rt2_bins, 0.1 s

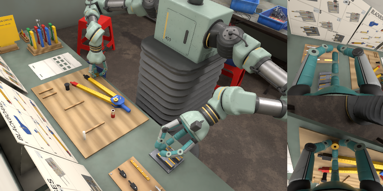R 325 -313 825, 0 0 -100, 18 98 0, 23, tips 0 -18 147, 17 10 147, -17 10 147. L 517 340 1039, 78 -25 -57, 32 -63 71, 13, tips 0 14 147, 12 -7 147, -12 -7 147. Base. Camera 855 556 1586, -54 -51 -67, -74 66 10

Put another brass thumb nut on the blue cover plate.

0 128 128 128 128 128 128 248 128 128 128 127 127 128 129 128 128 128 128 128 128 128 128 231 128 128 128 128 128 128 128 128 128 128 128 128
